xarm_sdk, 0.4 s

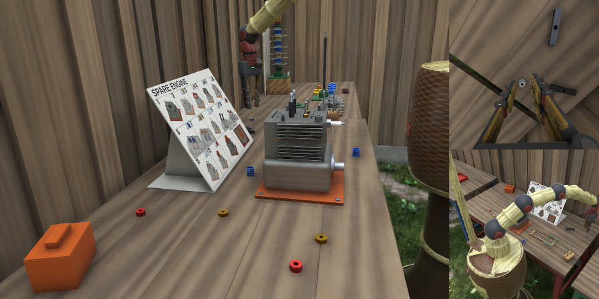R 755 -301 85, -1 1 -100, 74 67 0, 30. Base. Camera 405 1088 381, 31 -89 -33, -95 -31 -7
arm.set_servo_cartesian([755.2, -300.9, 84.9, -179.9, -1.0, 131.9])
arm.set_gripper_position(194)
base.move(0.0, 0.0, 0.0)

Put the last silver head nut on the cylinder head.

arm.set_servo_cartesian([770.5, -325.9, 46.7, -179.9, -0.1, 138.4])
